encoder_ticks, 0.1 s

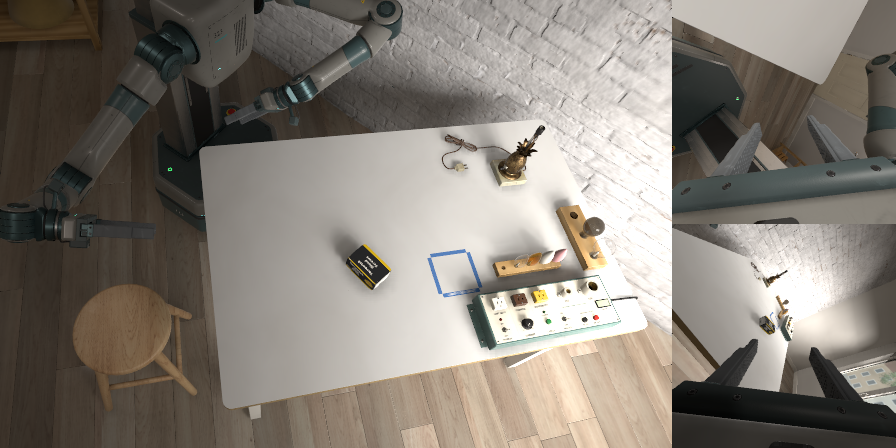R joints -5 63 65 87 -61 92 -98, 434 -660 998, 77 61 -19, 47 -33 82, 90. L joints 97 13 -111 126 -44 29 -120, 243 -133 758, -63 -52 -58, 0 -75 67, 80. Torso joints 473. Camera 962 -929 2016, -17 46 -87, 83 54 13
1995,2761,2782,3040,1354,3100,930,90,3149,2197,784,3477,1542,2383,681,80,473

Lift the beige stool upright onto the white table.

1894,2657,2890,3079,1333,3129,1142,90,3042,2228,741,3518,1459,2241,631,80,472
